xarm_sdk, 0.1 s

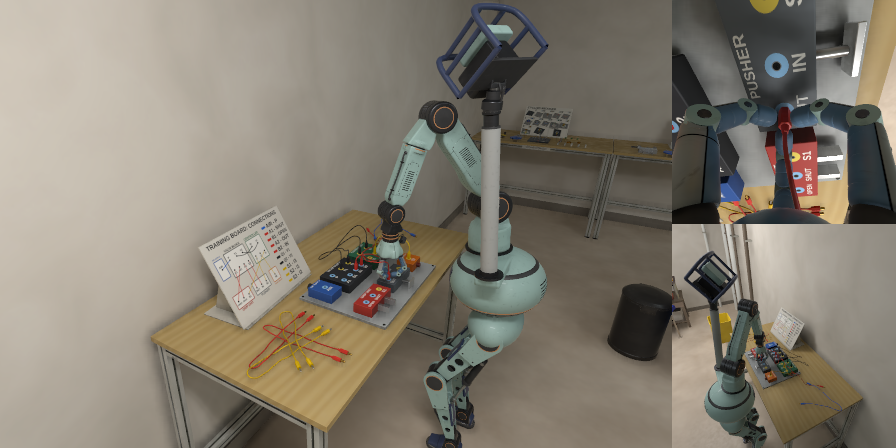R 248 242 881, 0 -1 -100, -79 62 0, 15, tips 0 -16 132, 14 8 132, -13 8 132. Base. Camera -302 1486 1661, 49 -78 -39, -85 -53 0
arm.set_servo_cartesian([247.8, 242.4, 881.4, -179.8, -0.4, -128.2])
arm.set_gripper_position(92)
arm.move_thumb(0.0, -16.4, 132.2)
arm.move_index(13.6, 7.6, 131.7)
arm.move_middle(-13.0, 7.5, 131.8)
base.move(0.0, 0.0, 0.0)

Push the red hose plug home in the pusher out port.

arm.set_servo_cartesian([247.8, 242.4, 890.4, -179.8, -0.5, -128.3])
arm.set_gripper_position(144)
arm.move_thumb(0.0, -19.3, 132.4)
arm.move_index(16.9, 9.6, 132.4)
arm.move_middle(-17.9, 10.8, 132.9)
base.move(0.0, 0.1, 0.0)
